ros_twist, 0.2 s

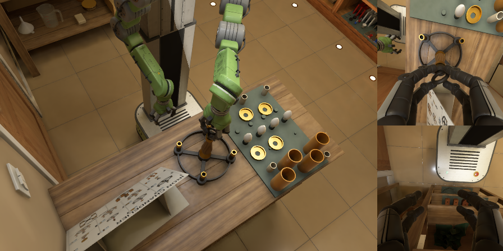R 172 -186 702, 0 0 -100, -8 100 0, 70, tips 18 -43 147, 18 43 147, -18 43 147, -18 -43 147. L 506 -177 1097, 0 0 -100, 99 15 0, 12, tips 18 14 146, 18 -14 147, -18 -13 146, -18 14 146. Base. Camera 833 -576 2029, -36 31 -88, 53 84 8

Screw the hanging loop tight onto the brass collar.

right_twist: {linear: {x: 0.000, y: 0.000, z: 0.000}, angular: {x: 0.00, y: 0.00, z: 0.00}}
right_gripper: {position: 0.070}
right_thumb: {thumb_x: 0.000, thumb_y: 0.000, thumb_z: 0.000}
right_index: {index_x: 0.000, index_y: 0.000, index_z: 0.000}
right_middle: {middle_x: 0.000, middle_y: 0.000, middle_z: 0.000}
right_ring: {ring_x: 0.000, ring_y: 0.000, ring_z: 0.000}
left_twist: {linear: {x: 0.006, y: 0.001, z: -0.001}, angular: {x: 0.00, y: 0.01, z: -1.87}}
left_gripper: {position: 0.016}
left_thumb: {thumb_x: 0.000, thumb_y: 0.000, thumb_z: 0.000}
left_index: {index_x: 0.000, index_y: 0.000, index_z: 0.000}
left_middle: {middle_x: 0.000, middle_y: -0.009, middle_z: -0.001}
left_ring: {ring_x: 0.000, ring_y: 0.000, ring_z: 0.000}
cmd_vel: {linear: {x: 0.000, y: 0.000}, angular: {z: 0.00}}
